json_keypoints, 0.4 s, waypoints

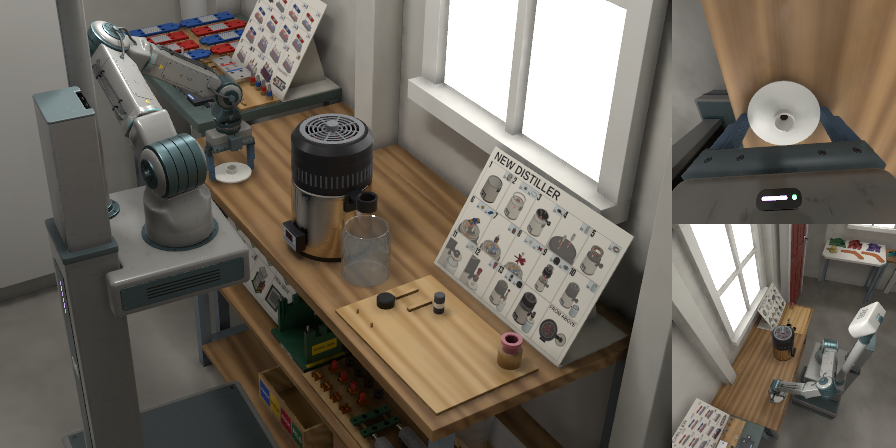R 323 389 16, 1 -1 -100, 100 10 1, 101. Base. Camera -460 -1819 1363, 37 75 -55, 90 -44 0
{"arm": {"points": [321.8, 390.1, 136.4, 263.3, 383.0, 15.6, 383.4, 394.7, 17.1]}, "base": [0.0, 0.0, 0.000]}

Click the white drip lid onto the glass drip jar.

{"arm": {"points": [321.9, 390.6, 192.3, 269.9, 383.7, 71.7, 377.1, 395.1, 73.0]}, "base": [0.5, 0.1, 0.000]}
